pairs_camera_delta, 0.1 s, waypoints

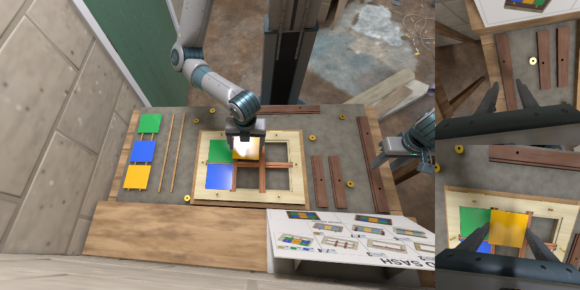R 109 5 877, 13 44 89, 99 5 -16, 99. L 559 70 771, 14 44 89, -99 -2 16, 49. Base. Camera 881, -13 -44 -89

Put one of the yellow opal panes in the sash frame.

R: position x=+8 y=+3 z=-2 rotation rx=-0.4 ry=-0.4 rz=-1.6 grip=-10 | L: position x=-1 y=+0 z=-1 rotation rx=-0.4 ry=-0.3 rz=-0.3 | base forward=+0 left=+0 turn_left=+0.0
